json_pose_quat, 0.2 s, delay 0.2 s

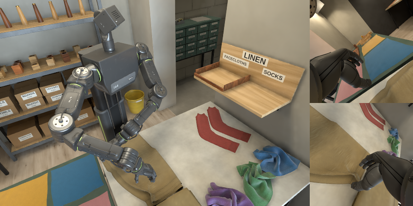R 530 -303 132, -9 -24 -97, 34 90 -26, 50, tips 13 9 105, 18 70 105, 3 71 105, -11 71 102, -23 73 92. L 291 -322 133, -13 -32 -94, 33 88 -34, 49, tips 13 -9 104, 18 -71 105, 3 -71 105, -11 -71 102, -23 -73 92. Base. Camera 929 -602 907, -56 59 -58, 76 64 -8
{"right": {"position": [0.530, -0.303, 0.132], "rotation": [0.024, -0.179, -0.975, 0.129], "gripper": 0.050, "thumb": [0.013, 0.009, 0.105], "index": [0.018, 0.070, 0.105], "middle": [0.003, 0.071, 0.105], "ring": [-0.011, 0.071, 0.102], "little": [-0.023, 0.073, 0.092]}, "left": {"position": [0.291, -0.322, 0.133], "rotation": [0.035, -0.176, -0.969, 0.171], "gripper": 0.049, "thumb": [0.013, -0.009, 0.104], "index": [0.018, -0.071, 0.105], "middle": [0.003, -0.071, 0.105], "ring": [-0.011, -0.071, 0.102], "little": [-0.023, -0.073, 0.092]}, "base": [0.000, 0.000, 0.000]}

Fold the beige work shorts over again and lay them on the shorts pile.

{"right": {"position": [0.518, -0.309, 0.132], "rotation": [0.027, -0.213, -0.969, 0.124], "gripper": 0.054, "thumb": [0.013, 0.005, 0.105], "index": [0.018, 0.073, 0.105], "middle": [0.003, 0.073, 0.105], "ring": [-0.011, 0.074, 0.102], "little": [-0.023, 0.074, 0.092]}, "left": {"position": [0.296, -0.306, 0.134], "rotation": [0.029, -0.142, -0.976, 0.162], "gripper": 0.054, "thumb": [0.013, -0.006, 0.104], "index": [0.018, -0.073, 0.105], "middle": [0.003, -0.073, 0.105], "ring": [-0.011, -0.073, 0.102], "little": [-0.023, -0.075, 0.092]}}
